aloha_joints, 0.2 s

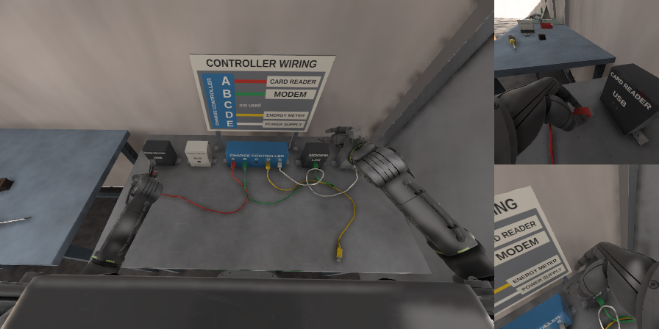R joints 4 52 -14 131 15 -56 113, 520 -237 265, 59 61 -53, 72 -69 0, 18, tips 13 18 105, 12 61 105, 5 36 62, -9 34 55, -18 32 50. L joints -6 28 -6 104 -17 -69 125, 489 390 56, 67 -6 -74, -1 -100 8, 5, tips 13 -26 104, 13 -49 106, 5 -38 53, -9 -36 47, -18 -35 43. Torso joints 825. Base. Camera 124 1 664, 57 1 -82, 2 -100 0
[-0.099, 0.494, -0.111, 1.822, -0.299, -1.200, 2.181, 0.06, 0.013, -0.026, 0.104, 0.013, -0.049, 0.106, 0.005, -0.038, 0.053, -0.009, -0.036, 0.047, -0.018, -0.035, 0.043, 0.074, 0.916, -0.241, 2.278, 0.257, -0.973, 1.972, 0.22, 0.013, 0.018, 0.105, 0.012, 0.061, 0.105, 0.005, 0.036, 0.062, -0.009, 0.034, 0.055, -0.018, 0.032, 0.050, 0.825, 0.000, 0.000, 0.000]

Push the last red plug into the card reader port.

[0.058, 0.364, -0.127, 1.670, -0.438, -1.305, 2.238, 0.00, 0.016, -0.050, 0.094, 0.018, -0.024, 0.094, 0.005, -0.037, 0.053, -0.009, -0.035, 0.047, -0.018, -0.035, 0.043, 0.072, 0.917, -0.240, 2.279, 0.258, -0.972, 1.972, 0.22, 0.013, 0.018, 0.105, 0.012, 0.061, 0.105, 0.005, 0.036, 0.062, -0.009, 0.033, 0.055, -0.017, 0.033, 0.049, 0.825, 0.000, 0.000, 0.000]
